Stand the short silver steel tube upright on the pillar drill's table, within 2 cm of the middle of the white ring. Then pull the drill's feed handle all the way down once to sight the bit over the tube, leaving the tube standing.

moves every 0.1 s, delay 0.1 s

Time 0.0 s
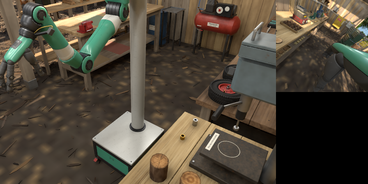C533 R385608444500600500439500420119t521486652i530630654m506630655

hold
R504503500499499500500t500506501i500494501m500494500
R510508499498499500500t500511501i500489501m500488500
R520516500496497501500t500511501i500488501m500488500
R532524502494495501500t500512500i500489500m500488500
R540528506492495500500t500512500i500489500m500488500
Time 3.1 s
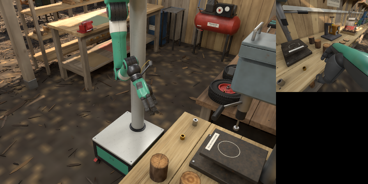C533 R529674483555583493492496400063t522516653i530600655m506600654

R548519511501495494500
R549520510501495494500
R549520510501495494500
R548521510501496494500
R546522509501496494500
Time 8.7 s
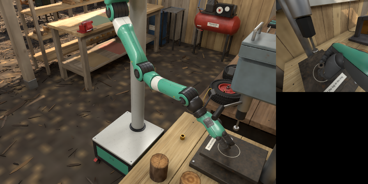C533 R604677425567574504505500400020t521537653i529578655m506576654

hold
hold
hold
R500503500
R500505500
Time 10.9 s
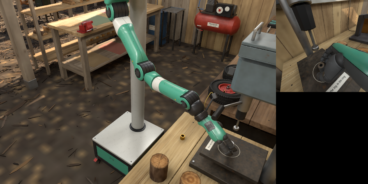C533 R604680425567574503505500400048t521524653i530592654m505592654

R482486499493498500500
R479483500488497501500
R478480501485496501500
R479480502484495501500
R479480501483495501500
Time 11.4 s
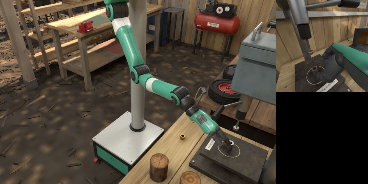C533 R592671424566575490511477403048t521524653i530593654m505592654

R480479502483495501500
R479477505483495501500
R478476506483495501500
R478477507483494501500
R477476508483494500500
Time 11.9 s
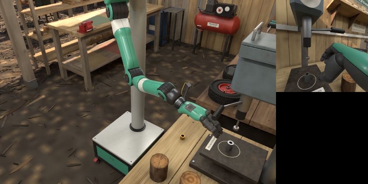C533 R580658426566570472521447418048t521524653i530593654m505592654

R476474508483495500500
R475473506483496501500
R476471504484495501500
R476468501483495501500
R478465497483495501500
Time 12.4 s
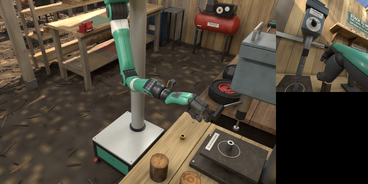C533 R568643428568560458528426439048t521524653i530593654m505592654

R482462492483495501500
R489459485483495501500
R498460478484495501500t500503500i500498500m500498500
R511468472487496501500t500505500i500496500m500496500
R521478468491498500500t500505500m500496500
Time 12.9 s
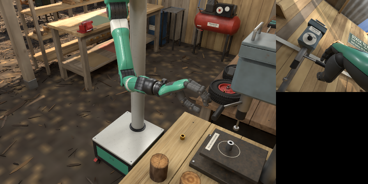C533 R563621420572546447533411469046t521525653i530592654m505591654

R525494472495499500500t500504500i500496500m500496500
R524508478t500503500i500496500m500496500
R520512485t500503500m500496500
R514509491t500503500i500496500m500496500
R506505496t500503500i500496500m500496500
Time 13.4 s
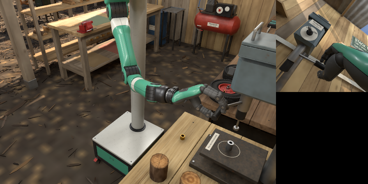C533 R575621407573542446534409475033t521531653i530585654m505584654

Rt500504500m500496500
Ri500496500m500496500
Rt500504500i500496500m500496500
R501500500t500504500m500496500
Rt500504500i500496500m500496500
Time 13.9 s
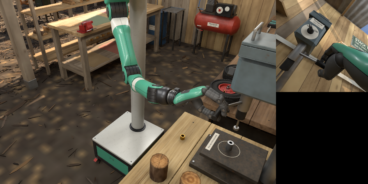C533 R576622407573542446534409475022t521536653i529579654m506578654

Rt500504500i500496500m500496500
Rt500504500i500496500m500496500
Rt500504500i500496500m500495500
Rt500504500i500496500m500495500
Rt500499500i500496500m500495500
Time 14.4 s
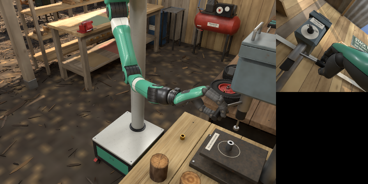C533 R576622407573542446534409475011t522541653i529573654m506571654

Ri500496500m500495500
Ri500496500m500495500
R500501500i500496500m500496500
R500507500m501500500
R499514500t501510498i500495498m501497498
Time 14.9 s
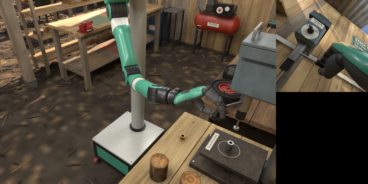C533 R576622407573542446534409475008t522540653i529570655m506567655

R499520500t502519494i500489495m501494496
R499522500t502525491i500484493m500491496
R499520501t502520493i499483493m500491496
R499518501i499482493m500491496
R499515501t502516494
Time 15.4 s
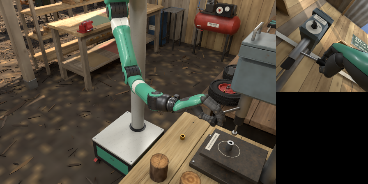C533 R576632406573542446534409475000t522549651i529569654m506565654

R498512501
R498510501
R498509501
R498509501
R498509501
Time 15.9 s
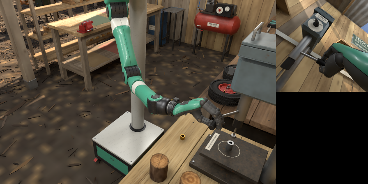C533 R576635406573542446534409475000t522549651i530569654m505565654

R498508501
hold
hold
R499500501t501515495
R499494501
R498486501
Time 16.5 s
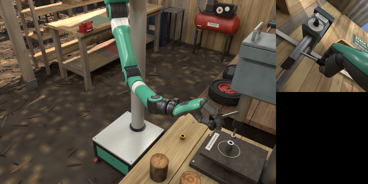C533 R576634406573542446534409475000t522549651i530568654m505564654

R498483501t501512496i499487495m501494497
R498483502t500504498i500496498m500498499
R498484502t500500499i500501500m500501500
R498487501t500499500i500501500m500501500
R498490501t500498500i500501500m500502499
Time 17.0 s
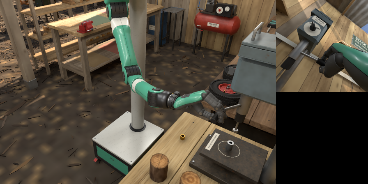C533 R576626407573542446534409475000t522548651i530571654m505566654

R499492501t500497500i500501499m500502499
R499493501t500493500i500504499m500507499
R499494501t500486502i500511500m500517501
R499495500t500481502i500518500m500524500
R500497500t500479502i500519501m501520500
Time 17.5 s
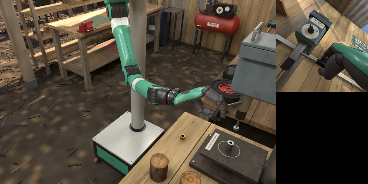C533 R576622407573542446534409475028t522535653i530583654m505583654

R499498501t500482501i500516501m501516500
R496497503t500489500m500508500
R492495506t500496500i500504500
R489493509
R485491512
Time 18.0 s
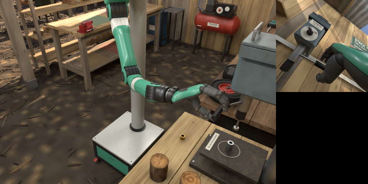C533 R573620409572542446534409475060t521518653i530598655m506598654

R477487517
R471483522
R470482524
R472483522
R479487517
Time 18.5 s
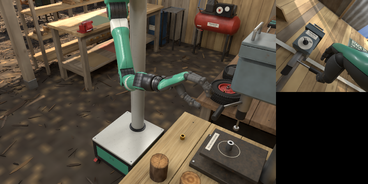C533 R558611420572542445534409475060t521518653i530598655m505598654

R487493510
R495497504
hold
R500500500
hold
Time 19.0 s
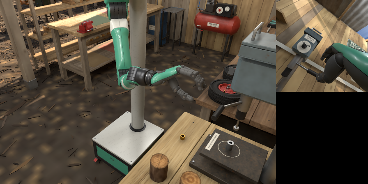C533 R554609423572542446534409475060t521518653i530598655m505598654

hold
hold
hold
hold
hold
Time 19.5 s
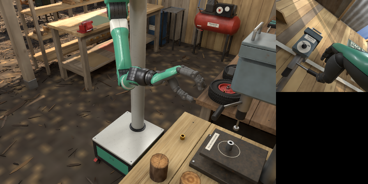C533 R554609423573542446534409475060t521518653i530598655m505598654

done
